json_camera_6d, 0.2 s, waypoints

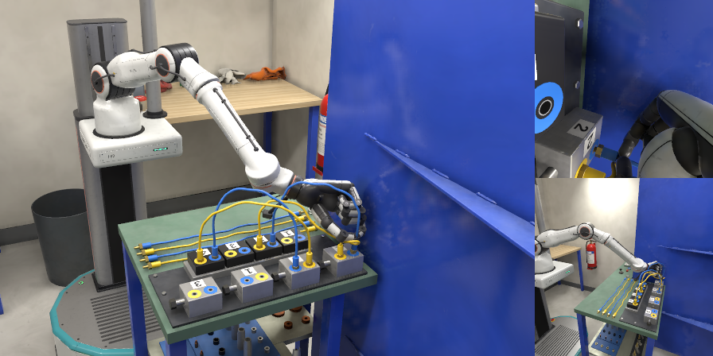R 229 153 1349, 53 71 -46, 79 -23 57, 0, tips 23 55 156, 27 74 157, 10 65 89, -15 61 79, -31 60 72. Base. Camera 787, 2 -91 -41
{"arm": {"position": [0.229, 0.153, 1.349], "rotation": [-0.298, 0.665, 0.685, 0.791, -0.229, 0.567], "gripper": 0.000, "thumb": [0.023, 0.055, 0.156], "index": [0.027, 0.074, 0.157], "middle": [0.010, 0.065, 0.089], "ring": [-0.015, 0.061, 0.079], "little": [-0.031, 0.060, 0.072]}, "base": [0.000, 0.000, 0.000]}

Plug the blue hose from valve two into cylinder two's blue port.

{"arm": {"position": [0.223, 0.175, 1.362], "rotation": [-0.298, 0.651, 0.698, 0.789, -0.243, 0.564], "gripper": 0.000, "thumb": [0.028, 0.082, 0.140], "index": [0.032, 0.049, 0.140], "middle": [0.009, 0.065, 0.088], "ring": [-0.015, 0.062, 0.079], "little": [-0.031, 0.060, 0.071]}, "base": [0.000, 0.000, 0.000]}
